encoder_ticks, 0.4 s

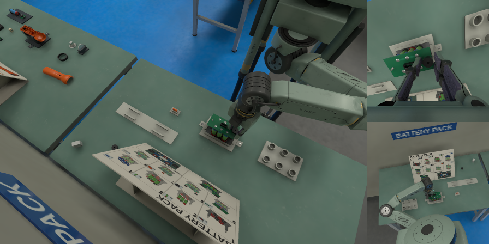R joints -64 103 69 131 66 97 124, 553 -28 101, 0 1 -100, 27 96 1, 29. Torso joints 580. Base. Camera 893 -24 757, -36 -25 -90, -53 85 -3
1321,3225,2834,3543,2801,3146,3462,29,580,0,0,2048

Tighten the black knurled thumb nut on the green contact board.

1288,3295,2858,3543,2765,3074,2852,29,580,0,0,2048
